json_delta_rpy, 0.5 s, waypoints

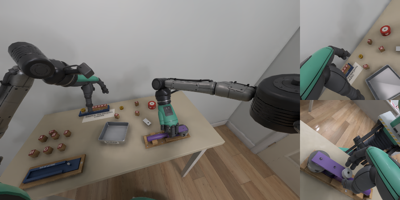R 432 -27 66, 0 -1 -100, -91 -41 0, 30, tips 15 24 125, 24 69 125, 6 69 125, -10 41 61, -22 40 55. L 430 283 223, 0 0 -100, -100 0 0, 96, tips 15 12 123, 23 -106 124, 6 -106 125, -10 -40 67, -22 -39 60. Base. Camera 150 15 489, 75 13 -65, 16 -99 -2

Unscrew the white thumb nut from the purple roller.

{"right": {"position": {"x": 0.2, "y": -2.0, "z": -1.8}, "rotation": {"roll": 0.1, "pitch": -0.1, "yaw": -65.8}, "thumb": {"thumb_x": 0.2, "thumb_y": -0.3, "thumb_z": 0.0}, "index": {"index_x": 0.0, "index_y": 0.1, "index_z": 0.0}, "middle": {"middle_x": 0.0, "middle_y": 0.4, "middle_z": 0.0}, "ring": {"ring_x": 0.1, "ring_y": -1.6, "ring_z": 5.0}, "little": {"little_x": 0.7, "little_y": -0.9, "little_z": 5.0}}, "left": {"position": {"x": 0.0, "y": -0.5, "z": 0.0}, "thumb": {"thumb_x": 0.0, "thumb_y": -0.3, "thumb_z": 0.1}, "index": {"index_x": -0.6, "index_y": -0.1, "index_z": 0.0}, "middle": {"middle_x": -0.4, "middle_y": 0.0, "middle_z": 0.0}, "ring": {"ring_x": -0.2, "ring_y": 0.0, "ring_z": 0.5}, "little": {"little_x": 0.2, "little_y": -0.1, "little_z": 0.0}}, "base": {"forward": 0.1, "left": 0.1, "turn_left": 0.0}}
